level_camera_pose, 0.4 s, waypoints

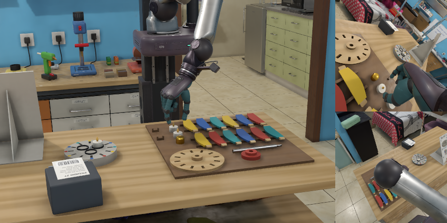R 16 485 1451, 0 100 0, -82 0 -58, 29, tips 15 16 124, 15 77 125, 6 43 74, -10 40 66, -22 40 59. Base. Camera 561, -1 30 95, 100 3 0
R504621613500600500418500442029t500500500i500500500m500500500r500500500l500500500 B500500500

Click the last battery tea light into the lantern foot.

R504633613500600500418500442029
